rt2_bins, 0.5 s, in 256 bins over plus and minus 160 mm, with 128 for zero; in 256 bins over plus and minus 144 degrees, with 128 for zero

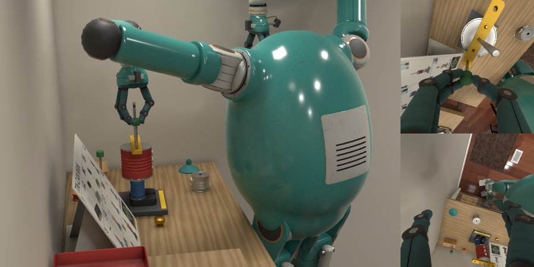R 308 -182 380, 0 -1 -100, -99 17 0, 126, tips 0 -75 146, 12 74 147, -12 74 147. L 250 340 285, -15 4 -99, -14 -99 -2, 12, tips 0 15 145, 12 -15 146, -12 -14 147. Base. Camera -1256 1324 745, 75 -60 -27, -63 -78 -2

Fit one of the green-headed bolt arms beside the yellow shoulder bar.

0 128 128 128 128 128 128 0 128 128 128 128 128 128 128 128 128 128 129 87 128 128 128 255 128 128 128 128 129 127 128 128 128 128 128 128
